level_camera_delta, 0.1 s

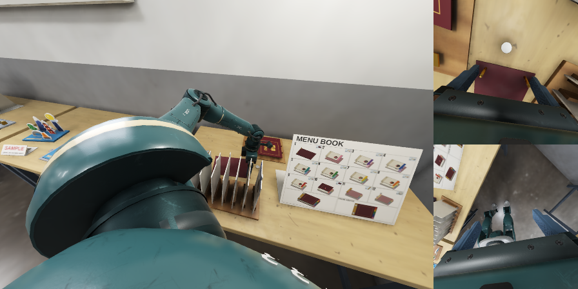R 390 144 -61, 0 100 0, 52 0 -86, 110. L 166 575 513, 0 100 0, -14 0 -99, 109. Base. Head 59 40. Camera 601, 0 64 76, 100 0 0

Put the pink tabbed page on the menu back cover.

R500500500 L500476500499501500500 B500500500 E500500
